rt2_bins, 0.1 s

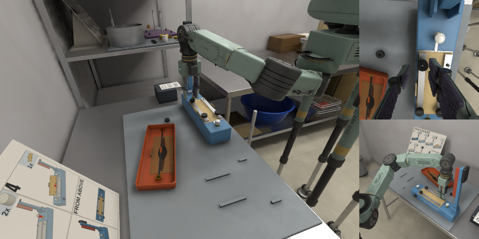R 705 -65 930, 0 0 -100, -95 -31 0, 36. Base. Camera 749 674 1281, 2 -84 -55, -100 2 -6

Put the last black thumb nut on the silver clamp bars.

0 145 133 131 128 128 127 178 128 128 128
